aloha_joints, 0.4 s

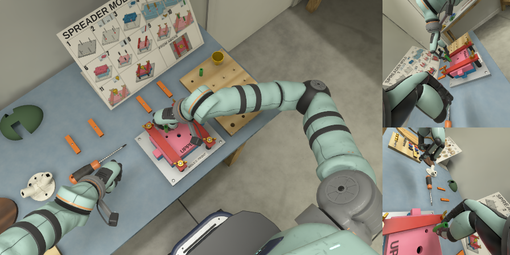R joints 50 49 -45 115 76 -81 49, 473 -103 122, 2 2 -100, 77 64 2, 2, tips 12 29 104, 13 49 105, 5 38 53. L joints 126 49 -138 118 23 -4 96, 434 87 146, 0 0 -100, -52 86 0, 0, tips 18 -37 68, 14 -40 104, 5 -37 62. Torso joints 299. Base. Camera 191 33 959, 27 -22 -94, -64 -77 0
[2.192, 0.856, -2.413, 2.058, 0.407, -0.074, 1.671, 0.00, 0.018, -0.037, 0.068, 0.014, -0.040, 0.104, 0.005, -0.037, 0.062, 0.865, 0.851, -0.780, 2.000, 1.318, -1.406, 0.849, 0.03, 0.012, 0.029, 0.104, 0.013, 0.049, 0.105, 0.005, 0.038, 0.053, 0.299, 0.000, 0.000, 0.000]

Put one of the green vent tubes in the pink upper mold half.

[2.194, 0.857, -2.414, 2.059, 0.407, -0.073, 1.671, 0.00, 0.018, -0.037, 0.067, 0.014, -0.040, 0.104, 0.005, -0.037, 0.062, 0.820, 0.813, -0.787, 1.990, 1.255, -1.390, 0.837, 0.00, 0.013, 0.033, 0.103, 0.013, 0.045, 0.104, 0.005, 0.037, 0.055, 0.298, 0.000, 0.000, 0.000]
